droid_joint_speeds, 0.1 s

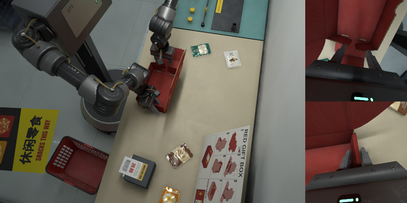R joints 81 11 -123 103 -65 -48 -10, 525 -137 31, 54 -8 -84, 17 -96 20, 30. L joints 91 11 -113 106 -68 -6 104, 444 87 99, 1 0 -100, -99 -16 -1, 61. Torso joints 814. Base. Camera 838 -539 1288, -26 31 -91, 88 47 -9

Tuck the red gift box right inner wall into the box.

[0.00, 0.00, 0.00, 0.00, 0.01, 0.00, 0.00, 0.73, -0.02, -0.02, -0.01, -0.14, 0.02, 0.03, -0.11, 0.38, 0.001, 0.000, 0.000, 0.00]
